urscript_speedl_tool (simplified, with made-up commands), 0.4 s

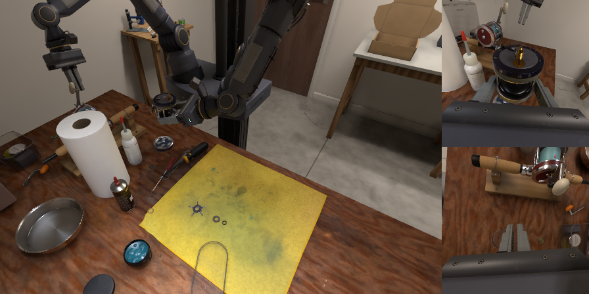R -495 434 758, 22 92 -32, -41 -21 -89, 7. L -172 468 650, -90 34 26, 27 0 96, 69. Base. Camera 594, 0 69 73, 100 0 0

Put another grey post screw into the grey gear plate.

right: speedl(in_tool([-0.230, 0.046, 0.034, 0.51, -0.66, -0.44]), a=5)
right: rq_move(235)
left: speedl(in_tool([0.000, 0.000, 0.000, 0.00, 0.00, 0.00]), a=5)
left: rq_move(117)
set_base([0.000, 0.000, 0.000])
